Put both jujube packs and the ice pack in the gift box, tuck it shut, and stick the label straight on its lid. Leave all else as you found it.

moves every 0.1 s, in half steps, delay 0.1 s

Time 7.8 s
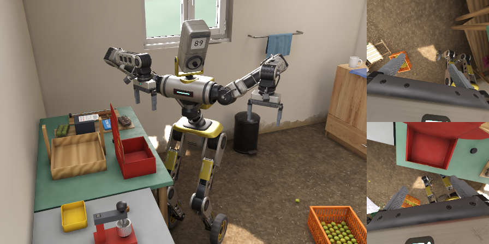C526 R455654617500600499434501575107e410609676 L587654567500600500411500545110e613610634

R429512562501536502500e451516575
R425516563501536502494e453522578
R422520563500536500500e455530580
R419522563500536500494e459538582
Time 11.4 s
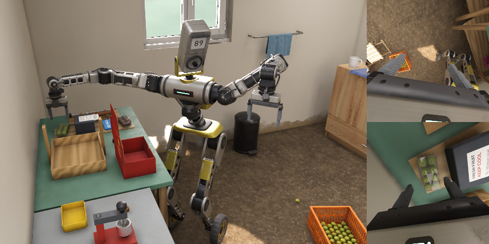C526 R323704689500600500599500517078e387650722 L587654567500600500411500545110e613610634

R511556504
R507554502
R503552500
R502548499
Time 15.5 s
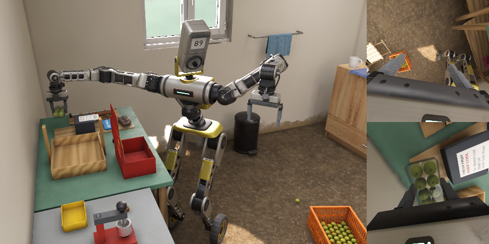C526 R325695690500600499599500516060e388649724 L587654567500600500411500546110e613610633

B500500486
B499500489
B496500485
B491500470
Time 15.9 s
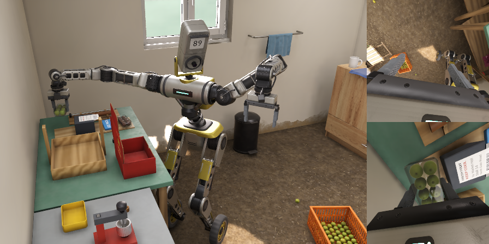C526 R325695697500600499599500512060e390649730 L582654565500600500413500549110e610610630

R501500504 L498500501 B486501452
R501500507500502500500 B482501441
B481501437
L500500500 B482501439
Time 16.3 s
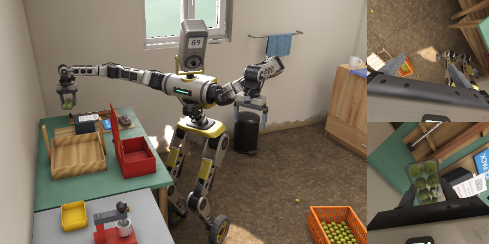C526 R331695730500600500600500497060e402649755 L566654562500600500421500561110e603610621

L499500498 B485501448
B489500463
L502500499 B494500481
R499500496
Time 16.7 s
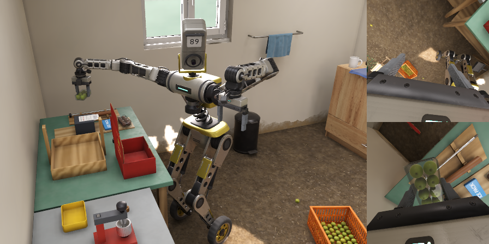C526 R342695760500600499599500483060e413649773 L551654561500600500430500571110e597610615

R498500494 L503500497
L502502499
L501500502
R501498502
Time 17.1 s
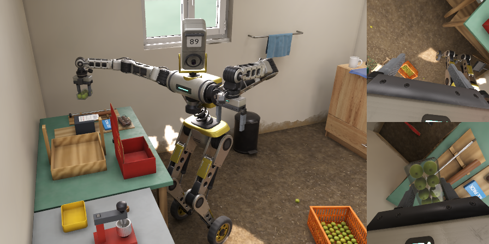C526 R341695760500600500599500483060e412649772 L551654561500600500430500571110e597610616

hold
hold
hold
R520502478500490500500
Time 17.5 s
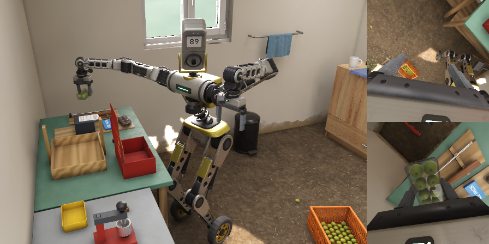C526 R341695760500600500599500483060e412649772 L551654561500600500430500571110e597610616

R543504451500478500500
R560504431500468500500
R566504423500464500500
R571504420500462500500
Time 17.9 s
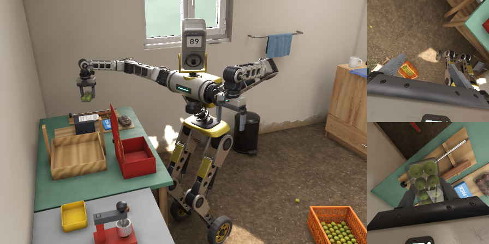C526 R353696747499600500600501504060e417653779 L551654561500600500430500571110e597610616

R574504417499462498500
R574502417499462498500
R574500417499462498500
R575496416499462498500
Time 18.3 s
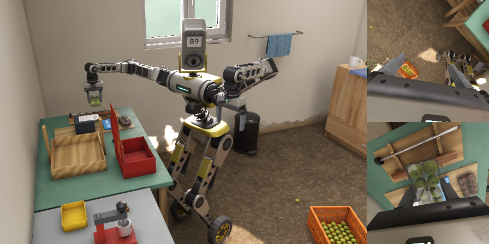C526 R368696730499600500595501531060e418655781 L551654561500600500430500571110e597610616

R577496417502462499500
R577496417502462499500
R574494417499462498500
R574496417499462498500e479472466
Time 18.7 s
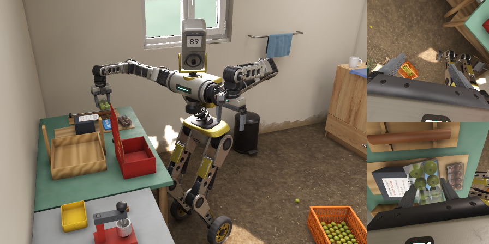C526 R384695712499600500583500556060e415652777 L551654561500600500430500571110e597610616

R574496417499462498500e475464458
R575496419499464498500
R575498419499464498500
R572500418500464500500
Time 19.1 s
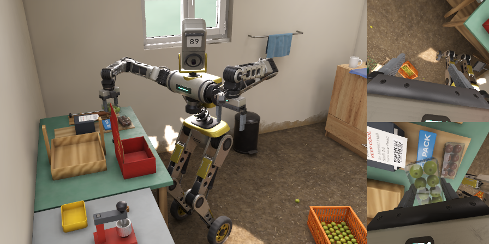C526 R400695695500600500564500577060e410645767 L551654561500600500430500571110e597610616

R573500415500464500500
R573500415499466498500e476466416
R572502418499466498500e482464410
R571504417500466500500e487466404
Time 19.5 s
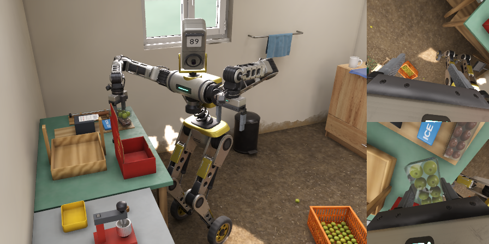C526 R416695678500600500542500591060e404638749 L551654561500600500430500571110e597610616

R571504417500464500500
R567504412499464498500
R560504410499464498500
R551504405499464498500
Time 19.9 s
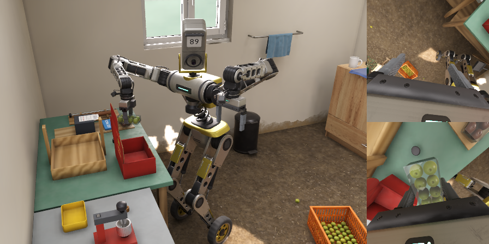C526 R430696659500600500517500599060e404634726 L551654561500600500430500571110e597610616

R539504400500462500500e521494394
R525504396498462501500e527500399
R514504392498462501500e531510403
R502504391499464498500e537516407
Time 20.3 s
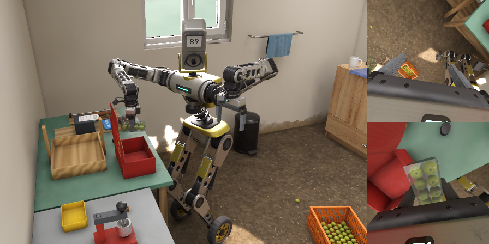C526 R437697637500600500489500599060e410634703 L551654561500600500430500571110e597610616

R495504392500466500500
R492504407498470501500
R493502430498476501500
R495500463498486501500
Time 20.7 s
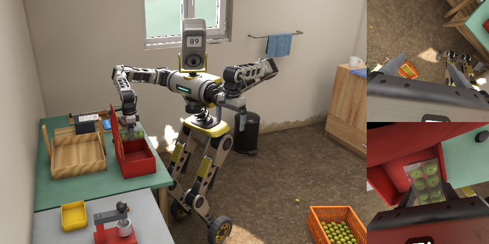C526 R437698617500600501467499594060e419638687 L551654561500600500430500571110e597610616

hold
hold
hold
R497500500
